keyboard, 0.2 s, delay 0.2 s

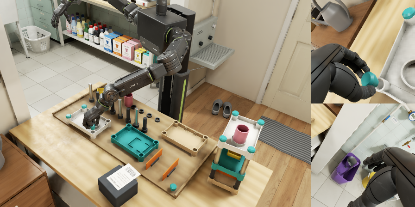R -525 625 1568, 0 100 0, -61 0 -79, 81, tips 13 -10 103, 18 89 104, 3 90 105, -11 90 102, -24 88 86. L -252 866 944, 0 100 0, 92 0 39, 22, tips 13 -21 104, 20 -56 105, 5 -54 105, -9 -36 47, -18 -35 43. Base. Camera 1796, 3 61 80, 100 -6 0

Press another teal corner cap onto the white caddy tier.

L> f8 x15
